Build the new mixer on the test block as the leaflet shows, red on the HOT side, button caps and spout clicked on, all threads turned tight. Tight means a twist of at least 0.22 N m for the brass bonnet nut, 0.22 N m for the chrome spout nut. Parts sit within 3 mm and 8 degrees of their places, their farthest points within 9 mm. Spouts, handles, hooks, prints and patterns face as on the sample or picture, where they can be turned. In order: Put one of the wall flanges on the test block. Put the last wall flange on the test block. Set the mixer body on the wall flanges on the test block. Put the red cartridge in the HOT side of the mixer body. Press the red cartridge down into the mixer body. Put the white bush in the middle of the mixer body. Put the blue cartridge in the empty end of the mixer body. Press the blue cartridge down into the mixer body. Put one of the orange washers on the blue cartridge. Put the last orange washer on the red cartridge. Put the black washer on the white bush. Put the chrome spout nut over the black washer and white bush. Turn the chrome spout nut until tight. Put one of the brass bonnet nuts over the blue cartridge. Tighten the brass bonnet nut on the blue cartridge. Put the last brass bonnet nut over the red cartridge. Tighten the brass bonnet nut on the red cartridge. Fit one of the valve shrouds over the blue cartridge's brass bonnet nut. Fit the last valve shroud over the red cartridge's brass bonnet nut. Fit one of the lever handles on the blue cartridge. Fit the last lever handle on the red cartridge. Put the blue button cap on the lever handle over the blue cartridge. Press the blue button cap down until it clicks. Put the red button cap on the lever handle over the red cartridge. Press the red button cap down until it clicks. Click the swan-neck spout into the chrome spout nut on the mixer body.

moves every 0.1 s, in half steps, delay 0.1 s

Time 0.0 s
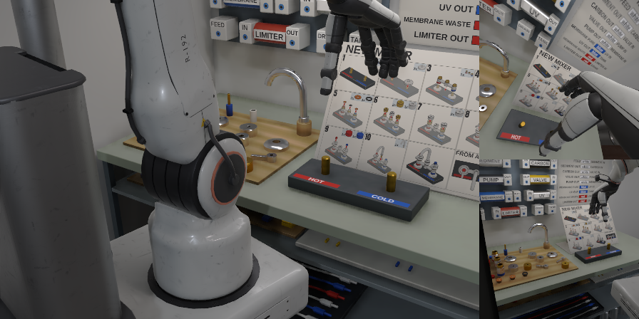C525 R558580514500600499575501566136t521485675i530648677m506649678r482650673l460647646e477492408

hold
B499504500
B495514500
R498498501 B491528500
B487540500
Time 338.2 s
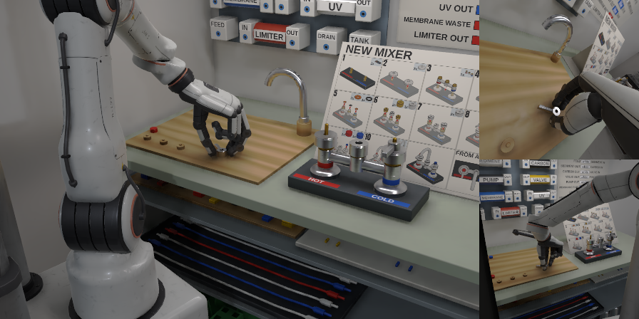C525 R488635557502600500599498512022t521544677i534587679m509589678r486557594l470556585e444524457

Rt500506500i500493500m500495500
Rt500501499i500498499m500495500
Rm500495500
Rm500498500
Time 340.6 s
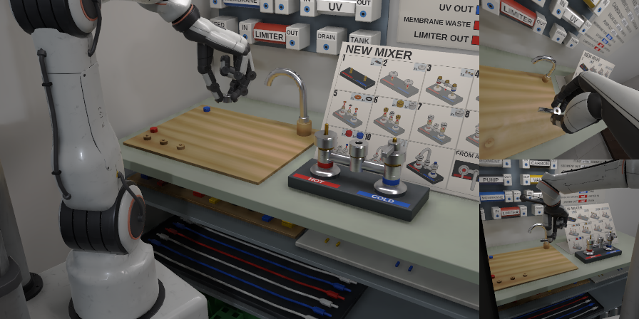C525 R495596552502600501594498535013t521549676i534582679m508583677r485560580l469559572e441523435

R536480473502464499500
R538490474504464500500
R536496473503466501500
R536500473502466499500
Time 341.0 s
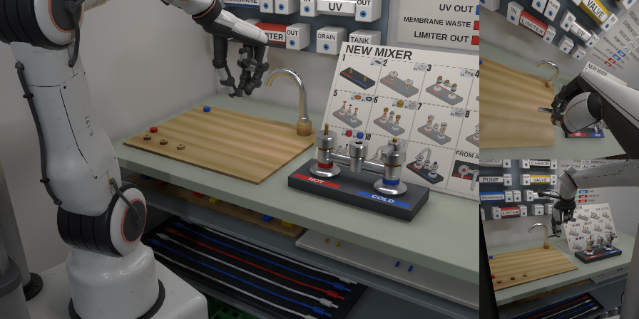C525 R503594547501600502581498559013t520549676i534582679m508583677r485560580l469559572e436524428

R536500473504464498500
R538498472504464498500
R538500472502466499500t504518495
R538502474503466501500
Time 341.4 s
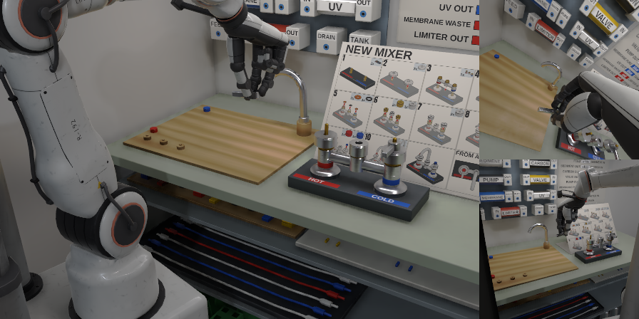C525 R510594542500600503561497579013t521549676i534582679m508583677r485560580l469559572e431525428

R538500474503464501500
R537498475503464501500
R537498475502464499500
R537500475502464499500
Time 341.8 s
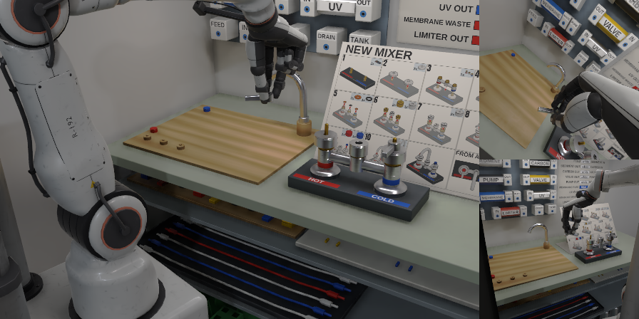C525 R518594536498600505537496593013t521549677i534583679m508582677r485560580l469559572e432524435

R537500475503464501500
R537500475501464502500
R537500475501464502500
R537500475501464502500
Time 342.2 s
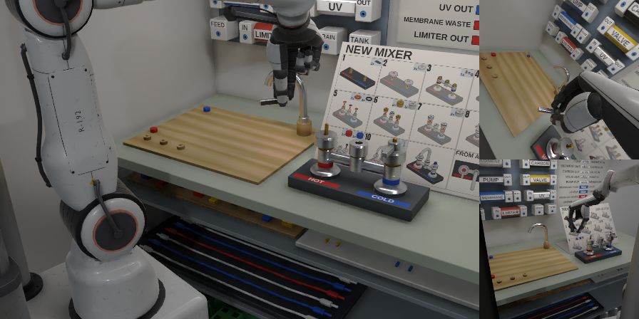C525 R526594531496600506511494599013t521549677i534583679m508582677r485560580l469559572e441523442

R538500474501464502500
R537500475501464502500
R537500475500464500500
R537500475498464501500
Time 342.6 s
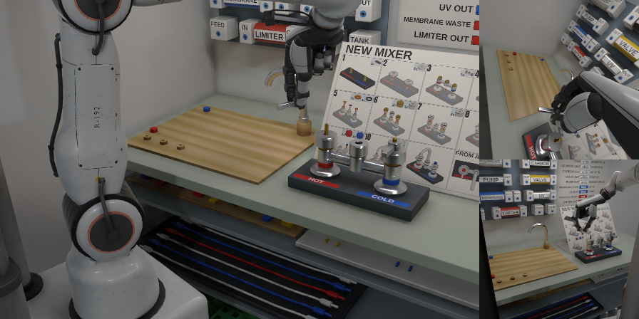C525 R534593526494600507484492598013t521549677i534583679m508582677r485560580l469559572e454524449

R536502473499464503500
R535502476499464503500
R535500476499464503500
R531500478499466503500
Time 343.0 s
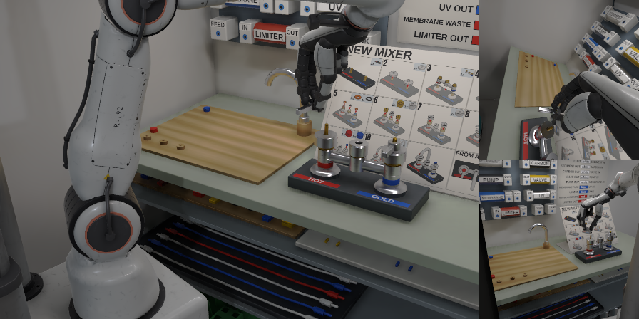C525 R542593521491599506458490590013t521549677i534583679m508582677r485560580l469559572e470527453

R526502480498472501500
R518502487498482501500
R510500493496490502500
R503500496498494501500
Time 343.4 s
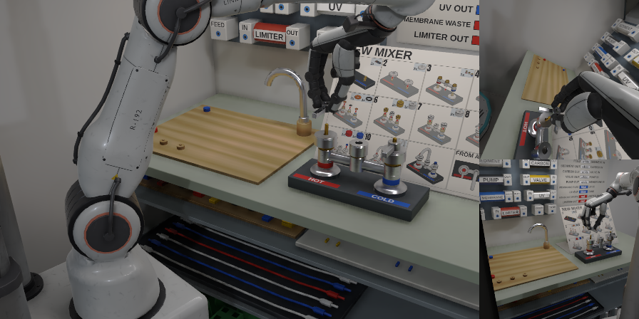C525 R547593518489599505445490583013t521549677i534583679m508582677r485560580l469559572e479531456

R499498498498496501500
Ri497487495
hold
hold
